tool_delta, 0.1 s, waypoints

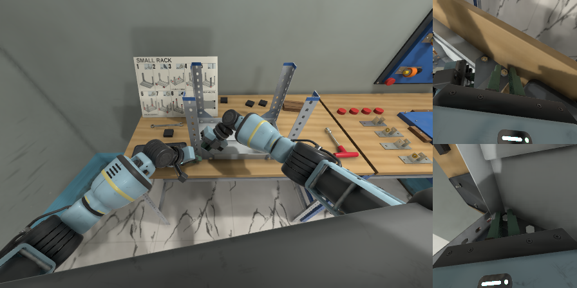R -74 553 433, -68 69 -24, 71 70 0, 12. L -85 554 397, 45 78 44, -86 50 0, 18. Base. Head -10 49. Camera 576, 0 75 66, 100 0 0

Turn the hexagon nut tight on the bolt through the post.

R500500501499500502488 L502497504449500525482 B501500500 E499500
